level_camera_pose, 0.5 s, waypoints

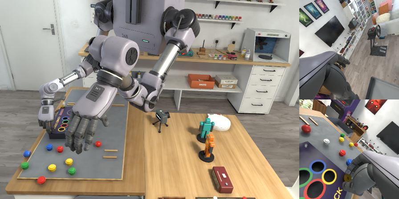R -494 772 981, 0 100 0, 20 0 -98, 19, tips 15 29 125, 22 63 126, 5 63 126, -11 40 66, -27 38 60. L -132 361 453, 0 100 0, 58 0 82, 96, tips 15 12 123, 26 -105 124, 5 -106 125, -16 -106 122, -40 -102 103. Base. Camera 1723, 3 48 87, 100 -7 0
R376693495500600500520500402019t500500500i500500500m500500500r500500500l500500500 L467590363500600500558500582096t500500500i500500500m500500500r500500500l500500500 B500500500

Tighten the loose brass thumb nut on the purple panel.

R376693495500600500512500401001t506542478i498475489m500479488r500500494l500500497
